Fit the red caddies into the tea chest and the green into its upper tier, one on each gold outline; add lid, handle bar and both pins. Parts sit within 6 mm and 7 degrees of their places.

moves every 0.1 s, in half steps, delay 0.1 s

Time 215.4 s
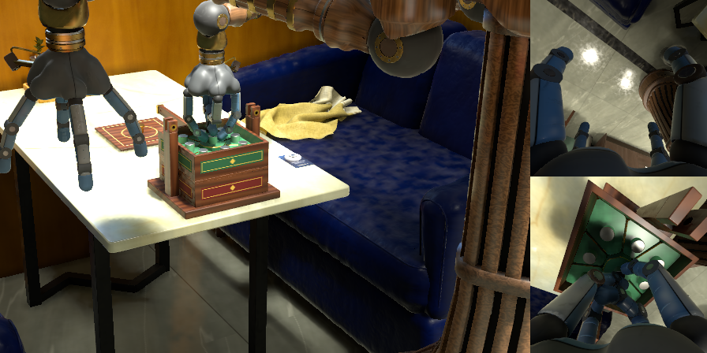C523 R470690751500600500529500404000t500511660i519500678m500475613r482500678e551608816 L425638586500600500464500593195t500610679i610500679m500390679r390500679e468579680

R502504501
hold
hold
hold
hold
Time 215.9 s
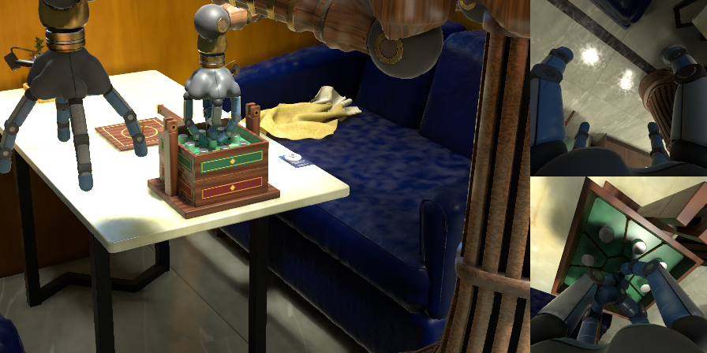C523 R470691751500600500529500404000t500512659i519500678m500475613r482500678e551608816 L425638586500600500464500593195t500610679i610500679m500390679r390500679e468579680

R504500502
hold
hold
hold
hold
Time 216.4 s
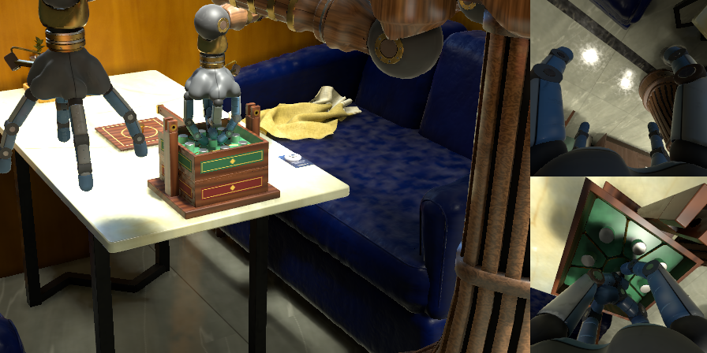C523 R470691751500600500529500404000t500511660i518500678m500475613r482500678e551608816 L425638586500600500464500593195t500610679i610500679m500390679r390500679e468579680

Rt500503496i506500500r494500500
hold
Ri507500500r493500500
Rt500502498i505500501r493500501
Ri502500501r497500501
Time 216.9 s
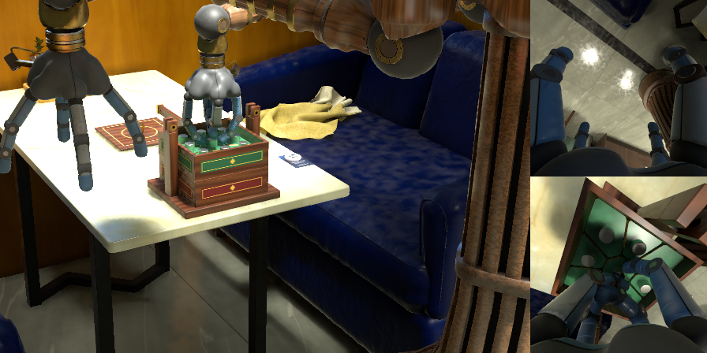C523 R470691751500600500529500404000t500513657i524500678m500475613r475500678e551608816 L425638586500600500464500593195t500610679i610500679m500390679r390500679e468579680

Ri500500501r500500501
Rr502500501
Rt500501500
hold
Rt500500501
Rt500500501
Rt500500501
Rt500500502
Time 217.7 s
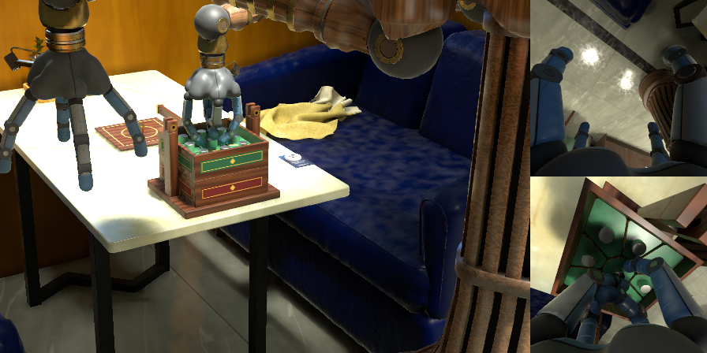C523 R470691751500600500529500404000t500513659i525500679m500475613r475500679e551608816 L425638586500600500464500593195t500610679i610500679m500390679r390500679e468579680

R502490501t500501500
R502478501t500503496
R502450501t500503496
R503420499t500503496
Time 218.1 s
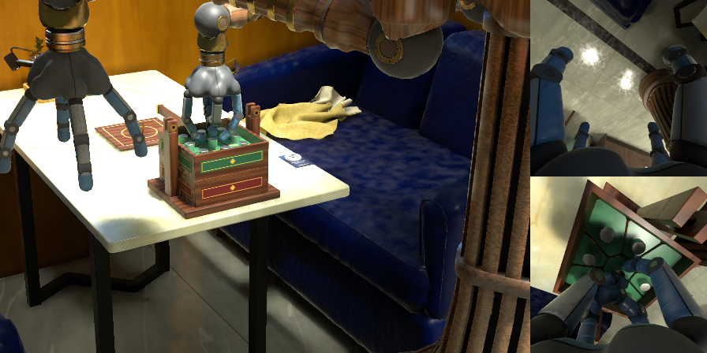C523 R470688751500600500529500404000t500512659i525500679m500476613r475500679e552606817 L425638586500600500464500593195t500610679i610500679m500390679r390500679e468579680

R503398499t500502497e496444500
R502388501e496438498
R502394501e497442496
R503410499
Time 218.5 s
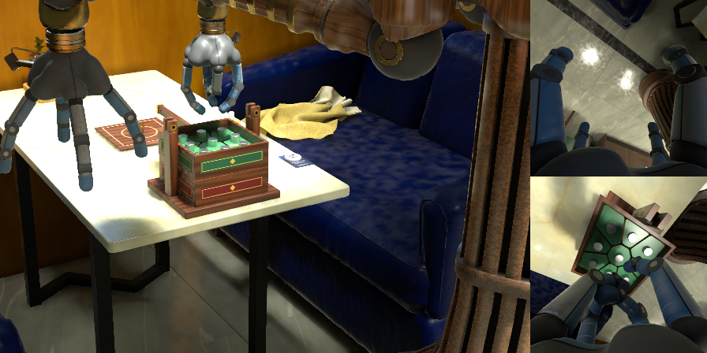C523 R470665751499600500529500404000t500513657i525500679m500475613r475500679e552592817 L425638586500600500464500593195t500610679i610500679m500390679r390500679e468579680

R503442499
R502470501t500501500
R501490503501500498500
R502498501t500501501
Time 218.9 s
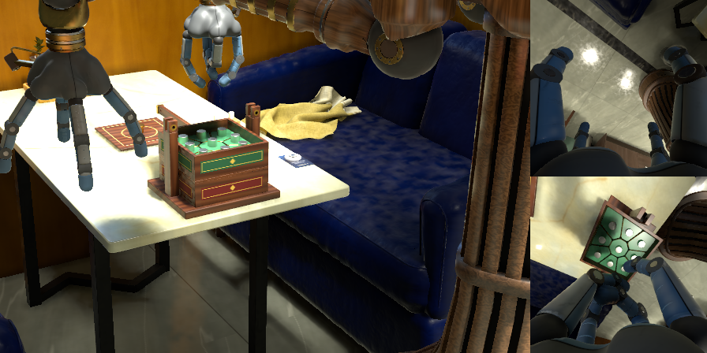C523 R470654751499600500529500404000t500513657i525500679m500475613r475500679e552589817 L425638586500600500464500593195t500610679i610500679m500390679r390500679e468579680

Rt500500501
R504498500t500500502
Rt500500502
Rt500501500
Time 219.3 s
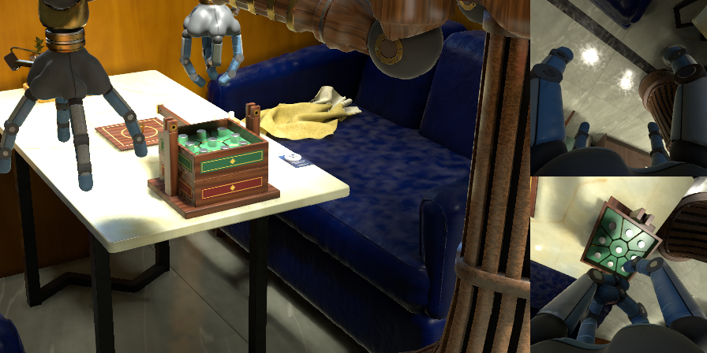C523 R470654751500600500529500404000t500512659i525500679m500475613r475500679e552588816 L425638586500600500464500593195t500610679i610500679m500390679r390500679e468579680

Rt500503496 B500500503
Rt500503496 B500500511
Rt500503496 B500500522
Rt500502497 B500500534
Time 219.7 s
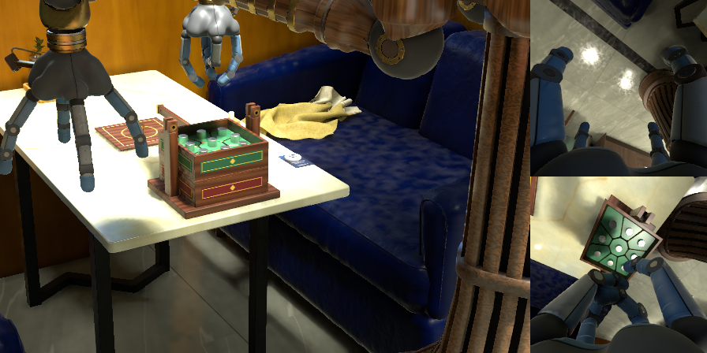C523 R469654749500600500530500405000t500512659i525500679m500476613r475500679e549588816 L426638583500600499463501593195t500610679i610500679m500390679r390500679e467579678

B500500545
B500500554
B500500561
B500500567
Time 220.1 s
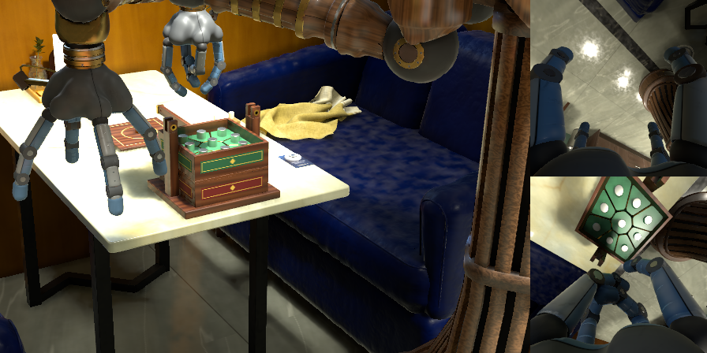C523 R459654729500600500543500410000t500513657i525500679m500475613r475500679e530588806 L439638559500600499451501587195t500610679i610500679m500390679r390500679e467579659

Rt500501500 B500499572
B500499575
Rt500501501 B500500575
Rt500500501 B500500573
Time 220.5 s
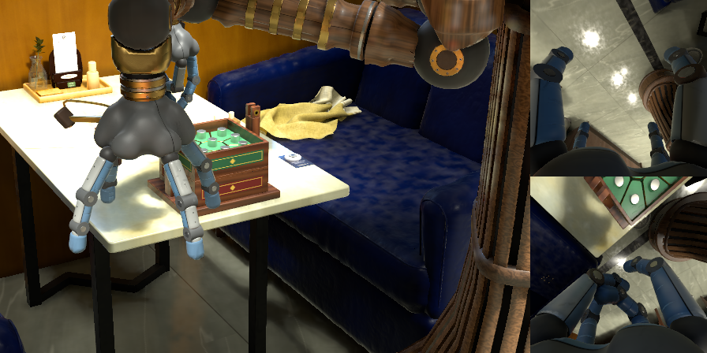C523 R449654690500600500564500423000t500513657i525500679m500475613r475500679e495588779 L471638520500600500431500572195t500610679i610500679m500390679r390500679e475579620

Rt500500501 B499500569
Rt500500502 B500500564
Rt500501500 B500500557
Rt500503496 B500500549
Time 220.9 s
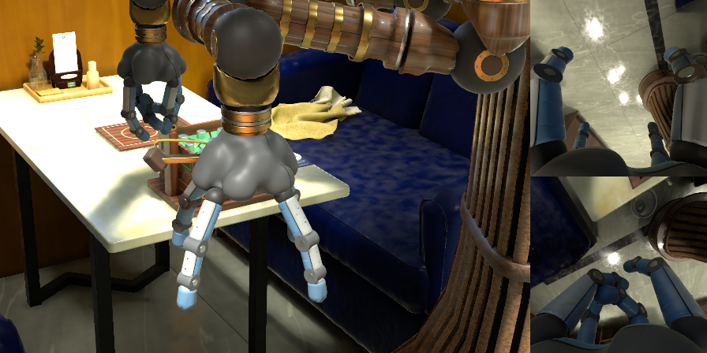C523 R447654660500600500577500436000t500511661i525500679m500475613r475500679e479588759 L501638497500600500419500558195t500610679i610500679m500390679r390500679e484579599

Rt500503496 B500500538
Rt500503496 B500500527
Rt500502497 B500500516
hold
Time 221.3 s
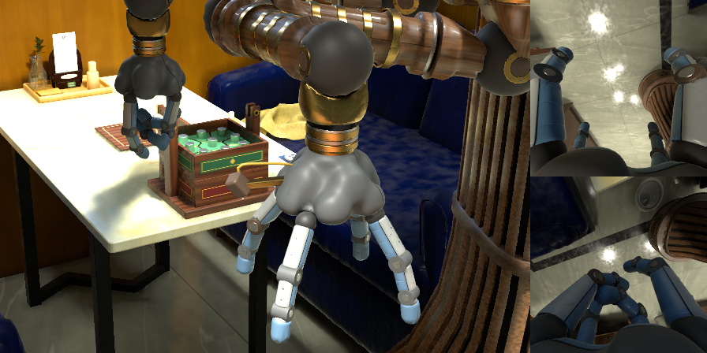C523 R450654639500600501585500447000t500513658i525500679m500476613r475500679e468588741 L524638484500600500412500547195t500610679i610500679m500390679r390500679e495579583

hold
hold
hold
Rt500501500
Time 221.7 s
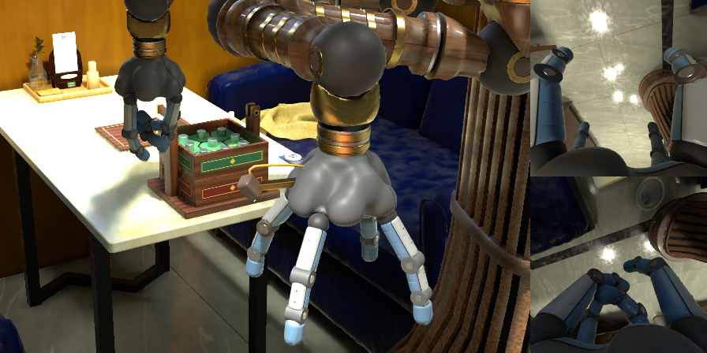C523 R450654638500600500585500447000t500513656i525500679m500475613r475500679e467588741 L524638484500600500412500547195t500610679i610500679m500390679r390500679e495579583

hold
Rt500501501
Rt500500501
Rt500500501
Rt500500502
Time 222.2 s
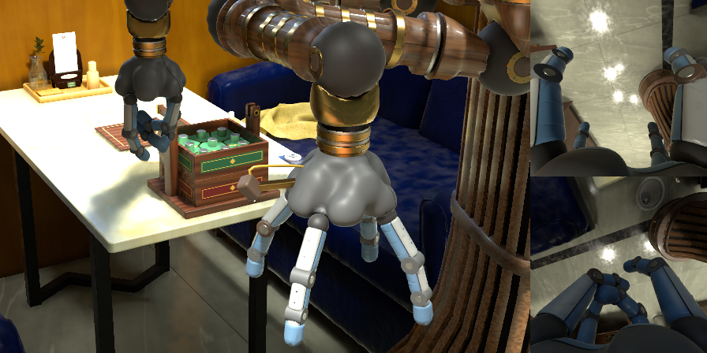C523 R450654638500600500585500447000t500512659i525500679m500475613r475500679e468588741 L524638484500600500412500547195t500610679i610500679m500390679r390500679e494579583

R502498505t500468520i497500500m500526552r503500500
R500498513t500463518i503500500m500545561r497500500
R497498530500502500500t500466512i507500500m500546552r493500500
R490498562500504500500t500483503m500540525
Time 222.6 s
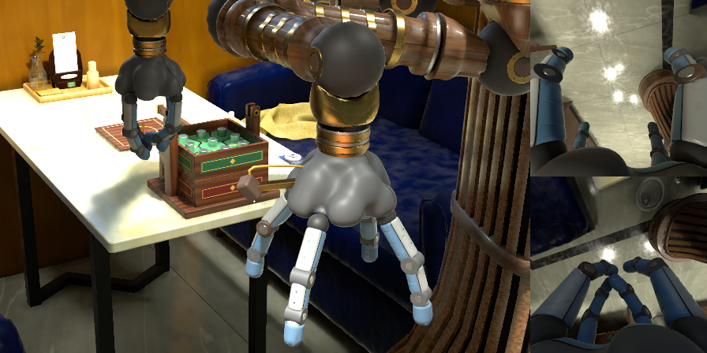C523 R449654640500600500585500447003t500480677i525500679m500502664r475500679e468588742 L524638484500600500412500547195t500610679i610500679m500390679r390500679e494579583

R483498592500506500500t500491501e518502576
R482498614499508502500t500495501r498500500e528498596
R481498624499508502500t500499499e535506605
R479498628500508500500e542504601
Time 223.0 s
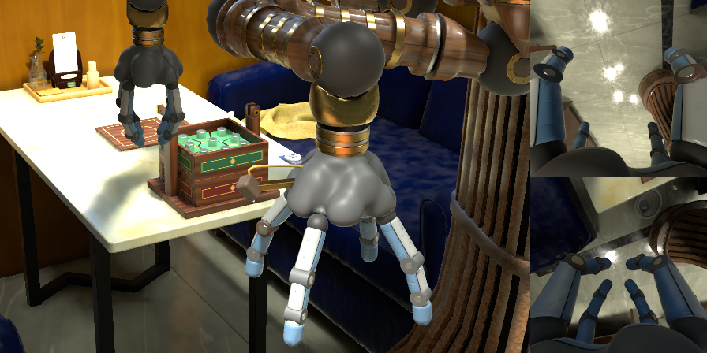C523 R446654661499600500582501443044t500467680i531500679m500531679r469500679e472588759 L524638484500600500412500547195t500610679i610500679m500390679r390500679e494579583

R477500627503508499500e546504596
R476500624503508499500e547504586
R476498624502508501500e550506580
R478500625502508501500e556508581
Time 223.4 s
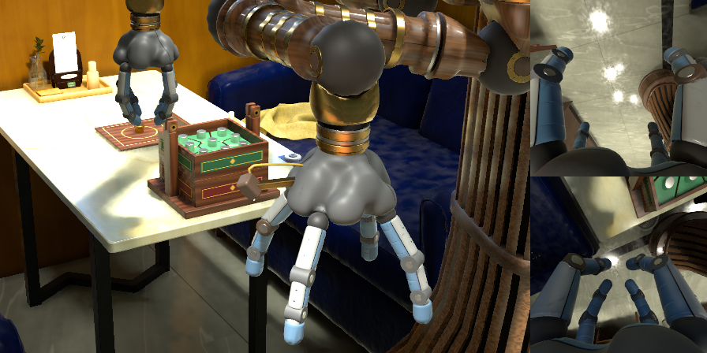C523 R440654690499600500578501438043t500468679i532500679m500531679r468500679e483589782 L524638484500600500412500547195t500610679i610500679m500390679r390500679e495579583

R480498626502508501500e556506572
R480498626502508501500e557506566
R479498624502508501500e556502559
R479500624502508501500e553502551
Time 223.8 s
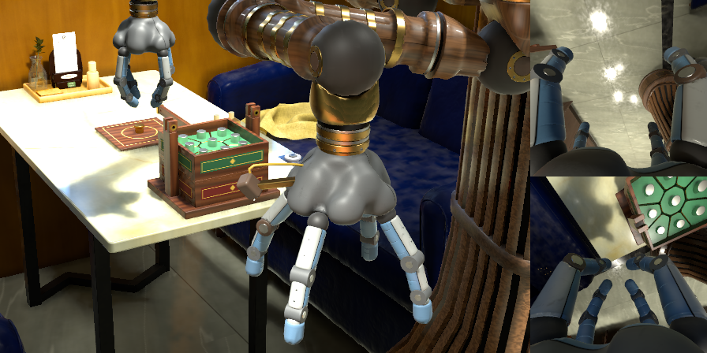C523 R435654718498600500574502433043t500468679i532500679m500531679r468500679e497590800 L524638484500600500412500547195t500610679i610500679m500390679r390500679e494579583

R479498624502508501500e551502545
R479498624502510501500e548504539
R477498623502510501500e542500532
R477498623502508501500e539502528
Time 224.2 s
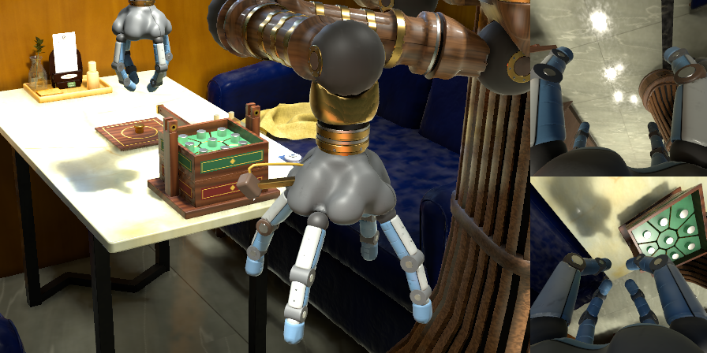C523 R430654747498600500570502428043t500468679i532500679m500531679r468500679e511591812 L524638485500600500412501547195t500610679i610500679m500390679r390500679e494579583

R479498624504508502500e535502524
R479500624504508502500e530502520
R479510624501508503500e523512516
R477530623501508503500e521522512
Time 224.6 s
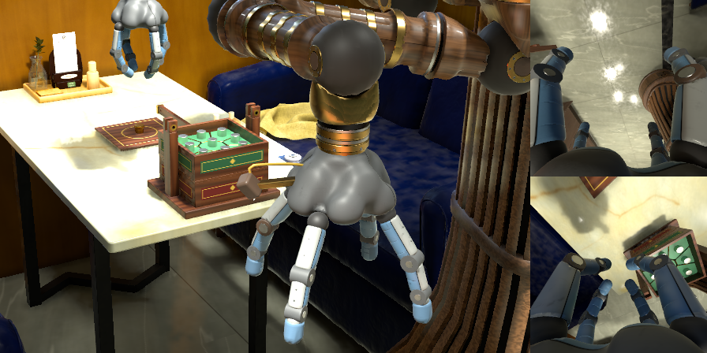C523 R425655775498600501565502424043t500468679i532500679m500531679r468500679e520592818 L524638485500600500412501547195t500610679i610500679m500390679r390500679e494579583

R477558623503508504500e513530509
R477586623504508502500e507548504
R477602623504508502500e501554498
R477614623503508504500e490560493
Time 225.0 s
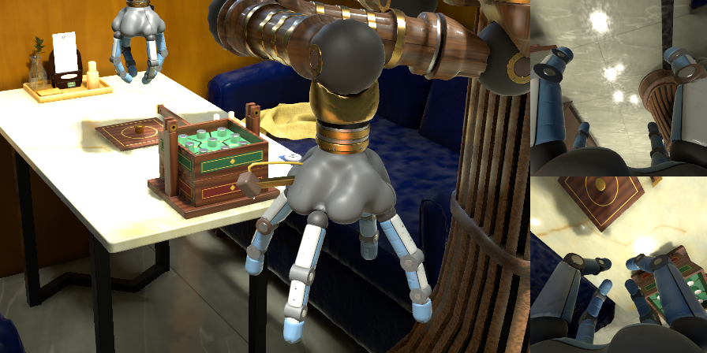C523 R419674807498600501560502420043t500468679i532500679m500531679r468500679e525602821 L524638485500600500412501547195t500610679i610500679m500390679r390500679e494579583

R478612621503508504500e485558486
R480612617504510504500e470558479
R478602612504508504500
R482590596504506504500
